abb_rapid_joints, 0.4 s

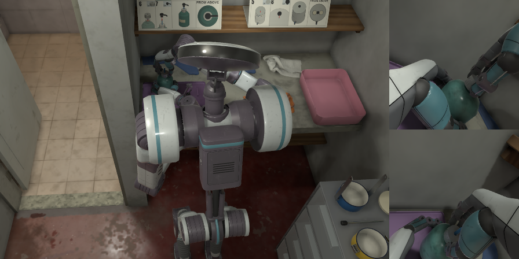R joints 72 19 -55 98 45 -75 12, 716 111 147, 0 -2 -100, 67 74 -1, 37, tips 21 29 153, 34 86 154, 9 86 154. L joints 26 7 -33 104 -62 -75 150, 711 109 69, 95 -5 -31, -5 -100 0, 82, tips 21 -8 153, 29 -109 155, 6 -111 154. Torso joints 491. Base. Camera -676 232 1480, 59 -13 -80, -16 -99 4
T_ROB_R: MoveAbsJ [71.6,18.9,-55.5,98.2,44.7,-75.2,12.0], vmax, fine, tool0;
T_ROB_R: g_MoveTo 37.0;
T_ROB_R: Set_thumb [21.1,28.6,153.0];
T_ROB_R: Set_index [33.6,86.1,154.4];
T_ROB_R: Set_middle [9.2,86.0,154.1];
T_ROB_L: MoveAbsJ [26.3,6.5,-32.7,103.8,-62.1,-74.8,149.8], vmax, fine, tool0;
T_ROB_L: g_MoveTo 81.7;
T_ROB_L: Set_thumb [21.4,-8.2,153.2];
T_ROB_L: Set_index [29.4,-109.3,154.5];
T_ROB_L: Set_middle [6.3,-111.1,154.2];
Set_torso [491.3];
Set_base [0.0,0.0,0.0];

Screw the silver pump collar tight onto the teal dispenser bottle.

T_ROB_R: MoveAbsJ [72.4,19.2,-54.6,95.7,53.5,-73.0,-0.5], vmax, fine, tool0;
T_ROB_R: g_MoveTo 16.6;
T_ROB_R: Set_thumb [22.8,45.2,150.5];
T_ROB_R: Set_index [32.7,79.9,153.0];
T_ROB_R: Set_middle [8.2,80.1,152.6];
T_ROB_L: MoveAbsJ [26.3,6.6,-32.7,104.0,-62.2,-74.9,149.7], vmax, fine, tool0;
T_ROB_L: g_MoveTo 67.0;
T_ROB_L: Set_thumb [21.5,-24.4,152.9];
T_ROB_L: Set_index [29.0,-99.6,154.6];
T_ROB_L: Set_middle [6.7,-104.4,153.7];
Set_base [0.0,0.1,0.0];
